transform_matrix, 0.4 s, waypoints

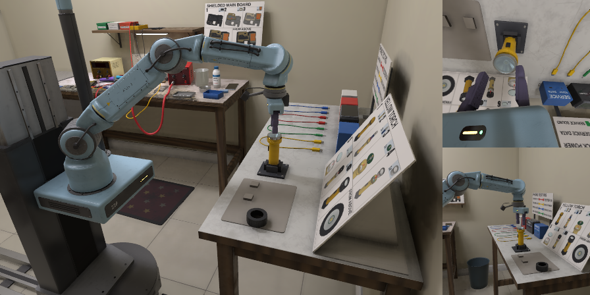R 670 199 163, 1 -3 -100, -28 96 -3, 50. Base. Camera 849 -721 533, -33 84 -44, 94 35 -4
matrix: -0.961 -0.277 0.005 0.670 -0.277 0.961 -0.028 0.199 0.003 -0.028 -1.000 0.163; gripper: 0.050
base: 0.000 0.000 0.000

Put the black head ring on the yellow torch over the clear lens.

matrix: -0.864 -0.503 0.014 0.668 -0.503 0.864 -0.016 0.145 -0.004 -0.021 -1.000 0.163; gripper: 0.065
